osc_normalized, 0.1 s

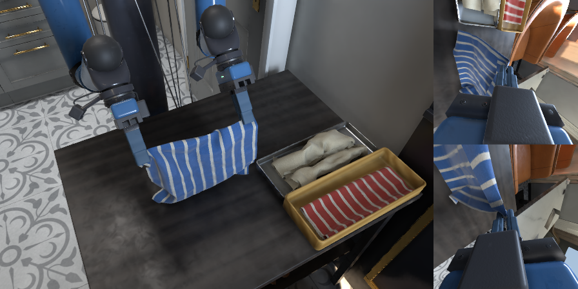R 549 -179 240, 67 0 -74, 74 0 67, 10. L 549 77 240, 67 0 -75, 75 0 67, 3. Base. Camera 1011 -237 790, -58 30 -76, 46 89 -1

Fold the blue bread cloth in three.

[-0.038, -0.006, 0.044, 0.000, -0.019, 0.000, 0.82, -0.039, -0.002, 0.043, 0.000, 0.000, 0.000, 0.90, 0.000, 0.000, 0.000]
